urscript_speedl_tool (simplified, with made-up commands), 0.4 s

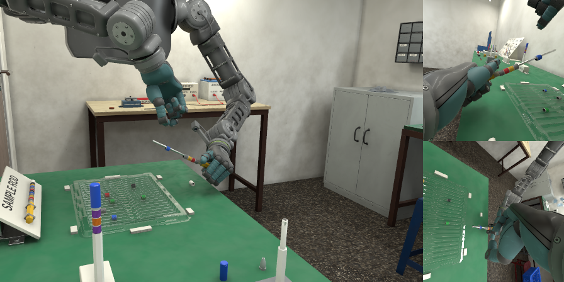R -81 153 747, 31 91 -26, 21 20 96, 12, tips 17 28 106, 17 66 107, 6 44 74, -10 40 66. L -23 304 791, -51 64 -57, -51 31 80, 0, tips 64 -96 80, 23 -47 56, 5 -45 53, -12 -43 47. Base. Camera 328, 1 23 97, 100 -3 0

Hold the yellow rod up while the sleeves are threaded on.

right: speedl(in_tool([0.000, 0.000, 0.000, 0.00, 0.00, 0.00]), a=5)
right: rq_move(223)
right: set_thumb([0.000, 0.000, 0.000])
right: set_index([0.000, 0.000, 0.000])
right: set_middle([0.000, 0.000, 0.000])
right: set_ring([0.000, 0.000, 0.000])
left: speedl(in_tool([-0.022, 0.156, -0.063, 0.00, -0.36, 0.16]), a=5)
left: rq_move(255)
left: set_thumb([0.000, 0.000, 0.000])
left: set_index([0.000, 0.000, 0.000])
left: set_middle([0.000, 0.000, 0.000])
left: set_ring([0.000, 0.000, 0.000])
set_base([0.000, 0.000, 0.000])
